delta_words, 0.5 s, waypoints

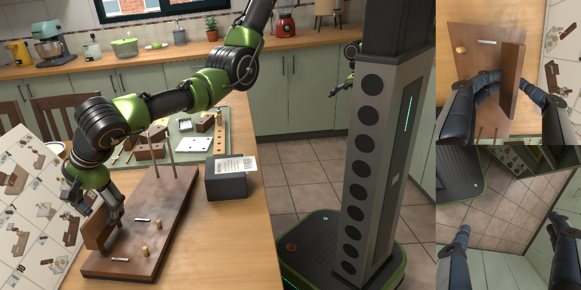R 495 529 1249, -25 91 34, -54 -42 73, 126, tips 0 -75 146, 12 74 147, -12 74 147. L -303 426 516, 1 100 0, -98 1 18, 24, tips 0 21 144, 12 -20 146, -12 -20 147. Base. Camera 1386, -5 47 88, 99 11 0

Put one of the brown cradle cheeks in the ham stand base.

R right 0 tipaway 0i500500500m500500500 L left 1 down 11 away 5 cw 1 tipright 4 close 15t500478490i500520492m500520492 B500500500
